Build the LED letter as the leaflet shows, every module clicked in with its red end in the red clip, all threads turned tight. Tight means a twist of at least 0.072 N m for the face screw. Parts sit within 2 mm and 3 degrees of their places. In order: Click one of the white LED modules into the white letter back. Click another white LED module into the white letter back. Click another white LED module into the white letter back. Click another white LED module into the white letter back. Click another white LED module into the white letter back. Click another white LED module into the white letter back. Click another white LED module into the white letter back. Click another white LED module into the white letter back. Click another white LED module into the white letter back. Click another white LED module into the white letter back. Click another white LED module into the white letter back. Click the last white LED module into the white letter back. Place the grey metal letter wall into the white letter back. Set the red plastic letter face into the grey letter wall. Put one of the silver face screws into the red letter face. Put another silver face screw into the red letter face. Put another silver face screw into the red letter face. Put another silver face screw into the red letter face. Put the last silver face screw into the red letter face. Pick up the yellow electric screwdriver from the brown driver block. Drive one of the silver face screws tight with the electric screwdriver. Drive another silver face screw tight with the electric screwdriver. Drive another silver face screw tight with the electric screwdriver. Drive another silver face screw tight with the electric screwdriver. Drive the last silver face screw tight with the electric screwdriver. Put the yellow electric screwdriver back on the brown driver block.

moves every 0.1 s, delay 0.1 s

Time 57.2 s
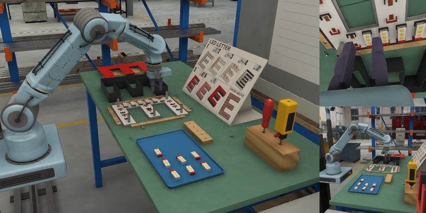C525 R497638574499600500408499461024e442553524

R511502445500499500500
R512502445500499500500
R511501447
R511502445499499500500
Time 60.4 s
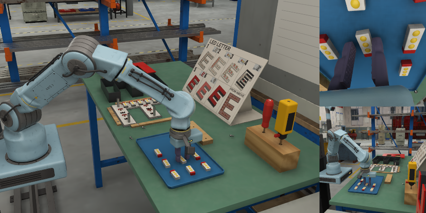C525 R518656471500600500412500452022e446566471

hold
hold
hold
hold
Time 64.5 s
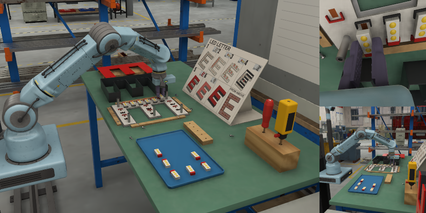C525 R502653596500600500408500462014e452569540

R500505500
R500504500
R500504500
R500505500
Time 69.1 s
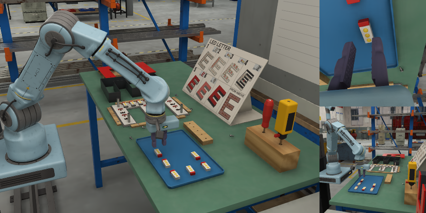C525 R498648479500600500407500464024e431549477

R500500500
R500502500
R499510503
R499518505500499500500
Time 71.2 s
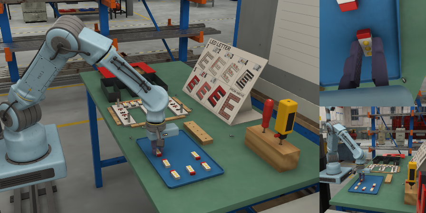C525 R498650481500600500407500464014e432550478

R490465522500524500500
R486476534500534500500
R483489539500541500500
R483497540501542500500
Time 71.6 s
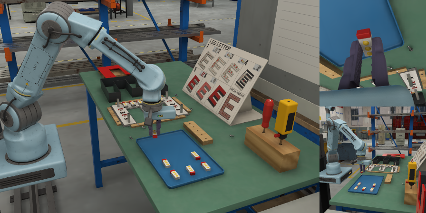C525 R493640492500600500400500503014e425542490

R482498539501542500500
R483499539500542500500
R483499539500542500500
R483499539501542500500
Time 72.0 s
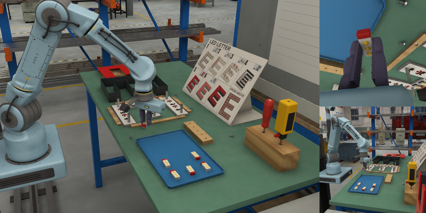C525 R486639509500600500421501562014e420537502

R483499539501542500500
R483499540501542501500
R483498538501540501500
R484499537501540500500
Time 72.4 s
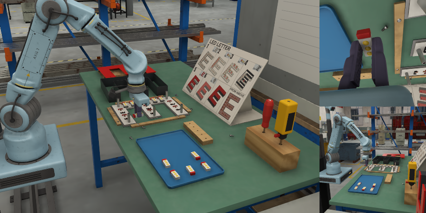C525 R479638526500600500473500596014e416535512

R484499537500540500500
R483498538500540501500
R483499537501540501500
R484499536501540500500
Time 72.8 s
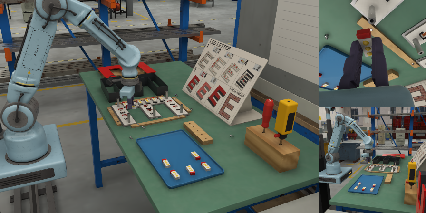C525 R471638542500600500532500595014e412534520

R484499537501540500500
R484500537501539500500
R485505535501537501500
R488518527500529501500
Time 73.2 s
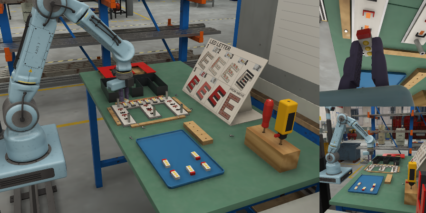C525 R464638559500600500580500560014e409535528

R493530518500519500500
R497532509500510500500e517511513
R499527502
R500515499501500500500
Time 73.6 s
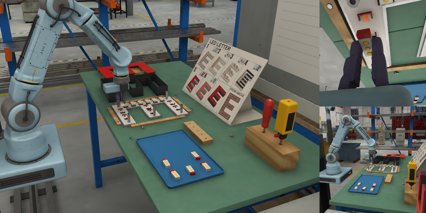C525 R462649565500600499592500538014e415539535

hold
hold
hold
R500501501
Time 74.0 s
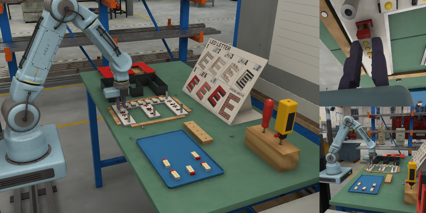C525 R462652565500600500592500539014e416539535

R500503502
R500504502
R500504500
R500504499
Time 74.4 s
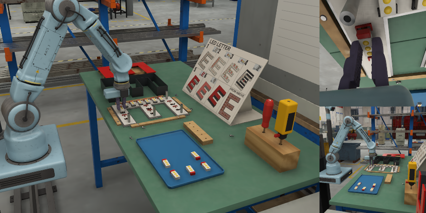C525 R462653565500600500592500539014e417540536

R500504500
R500505500
R500506500
R500507500
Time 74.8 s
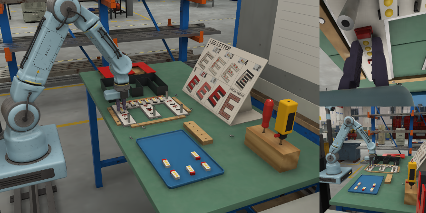C525 R462655565500600500592500539014e418541536

R500509500
hold
R500508500500499500500
hold
hold
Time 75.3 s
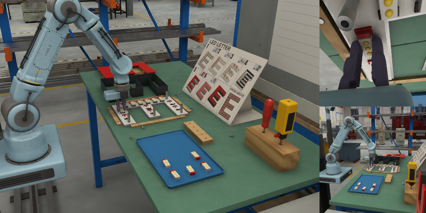C525 R462655565500600500592500539014e418541536

R500504500
R500501500500500500510
R500501500500500500504
hold
R499500500
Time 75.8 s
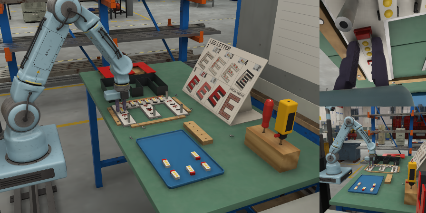C525 R462655565500600500592500539018e418541536

hold
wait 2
R500487500
R501472499500499500506
R503460494500500500500
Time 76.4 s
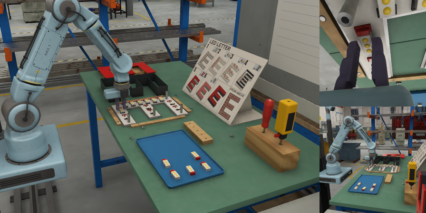C525 R462647565500600500592500539018e415539534

R507460487
R514473473
R520490459
R524499452500501500500
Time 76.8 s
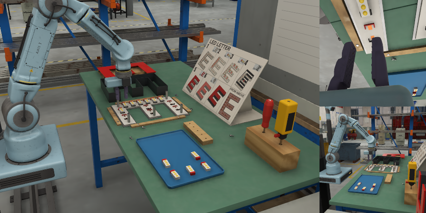C525 R468637554500600500592500539024e410535526

R523502453
R523502454499501500500
R524502452499501500500
R523502452500501500500
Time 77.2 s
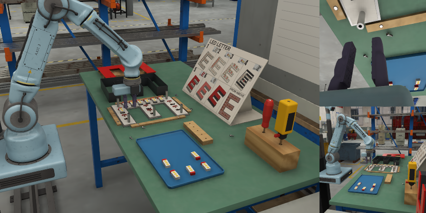C525 R477638534499600500593501538024e415536520

R523502452500501499500
R523502452500501499500
R523501453500502500500
R524502452
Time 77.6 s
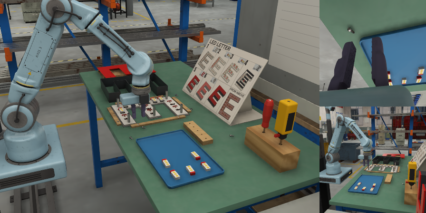C525 R487639513500600501593500536024e422538513

R524502453499501500500e519509480
R523502452
R523502452500501499500
R523502453
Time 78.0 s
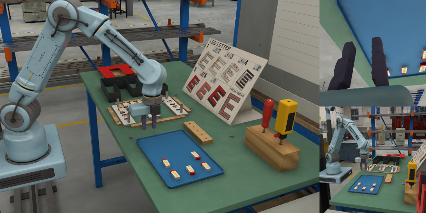C525 R499640490500600500594500534024e430543505

R523502453500501500500
R522506453
R520510459499501500500
R514516471
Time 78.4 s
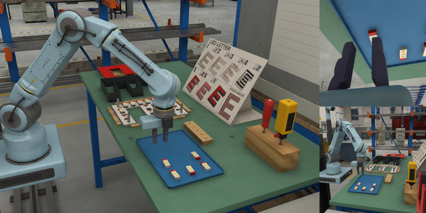C525 R507642472499600500594501533024e440551496

R508520485
R503514494
hold
hold
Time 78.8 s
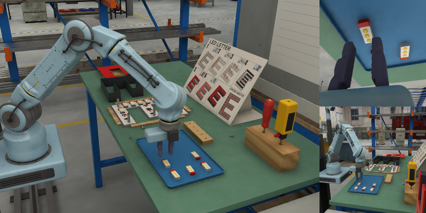C525 R509648468500600500594501533024e443554493

hold
hold
R500510498
R501520496500499500500
R501521496
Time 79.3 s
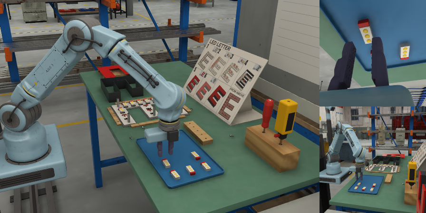C525 R509651468500600500594501533024e445556492

R500516498
R499508499
R498503499
hold
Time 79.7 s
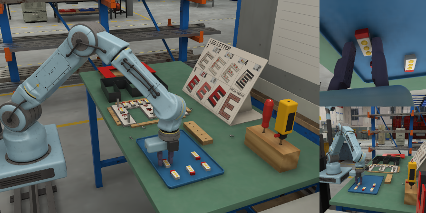C525 R509656467500600500594500534024e446557492

R499500500
R500500500500500500475
R500500500
hold
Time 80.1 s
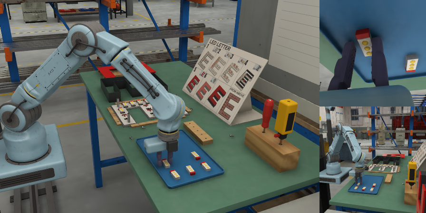C525 R508656467500600500594500534015e446557492

hold
hold
hold
hold
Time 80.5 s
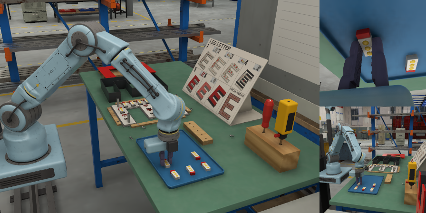C525 R508656467500600500594500534014e446557492

hold
R500486500
R499471502
R494462511
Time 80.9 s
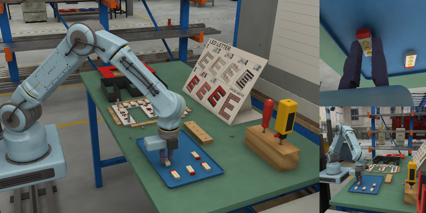C525 R508650467500600500594500534014e444555493

R489464522
R483475535500499500500
R478489544
R476496550e476482519
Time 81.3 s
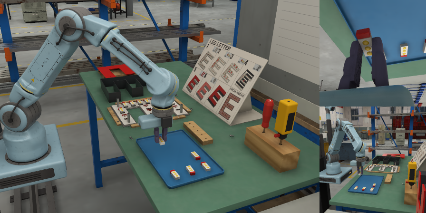C525 R502639481500600500594500535014e434546501

R475497550501499500500e477484518
R475498549e479486519
R476498550
R476498549500499501500
